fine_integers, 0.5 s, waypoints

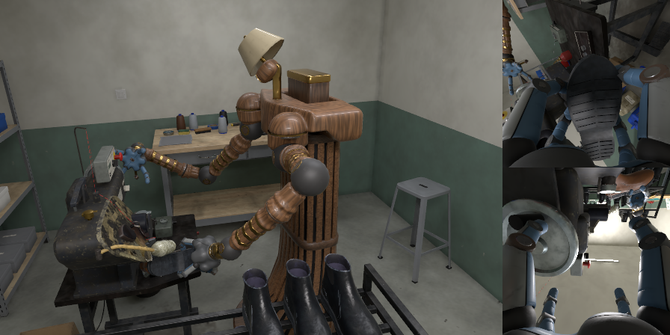R 707 -251 1176, 18 98 0, -70 12 70, 193, tips 0 -103 181, 110 0 179, 0 110 179, -110 0 179. L 507 260 947, 41 -77 -49, -55 23 -80, 97, tips 0 75 178, 38 -10 178, 0 -41 179, -76 10 179. Base. Camera 635 1615 1823, -26 -90 -36, -96 29 -4
70697,-25077,117560,-5587,17579,16387,19332,0,-10298,18085,11004,21,17888,5,10994,17852,-11001,24,17880,50680,25978,94735,-11340,24216,-15548,9693,0,7525,17824,3820,-983,17788,-27,-4128,17878,-7603,964,17892,0,0,0

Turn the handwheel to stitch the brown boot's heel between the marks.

80091,-25964,120123,-5532,17702,16382,19540,0,-11449,17733,10998,21,17893,4,10988,17857,-10998,24,17884,50532,25879,94801,-11232,24229,-15415,8216,200,4292,17297,-78,2036,15298,-1227,474,15078,-3497,-2359,16821,21,3,1
